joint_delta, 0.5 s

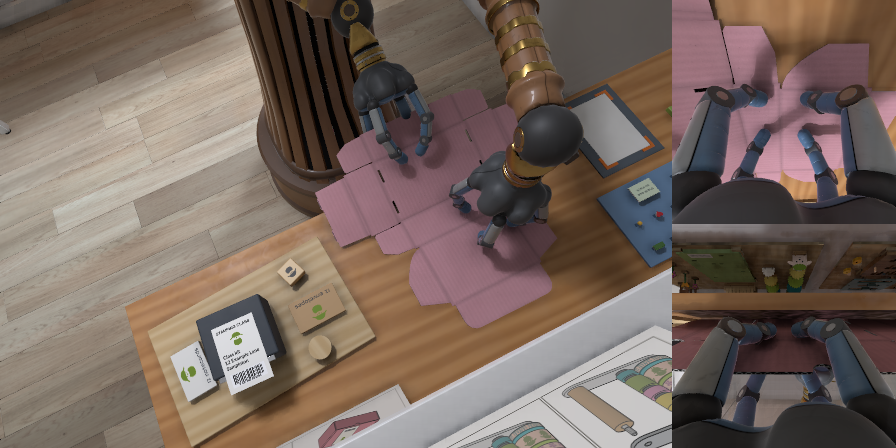R joints -13 -23 -23 100 -65 -39 24, 496 -13 856, 86 0 -50, 35 71 61, 36, tips 0 -29 179, 29 0 179, 0 27 179, -27 0 179. L joints -3 22 -19 69 7 -89 -114, 677 77 822, 1 0 -100, 71 71 1, 70, tips 0 45 179, 45 0 178, 0 -45 178, -45 0 179. Torso joints 569. Base. Camera 837 -270 1601, -33 8 -94, 42 91 -7

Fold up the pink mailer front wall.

R492562525608770351239498t500502499i499501500m500500500r499500500 L500496499499497511500501t500500500i501500501m500499500r500500500
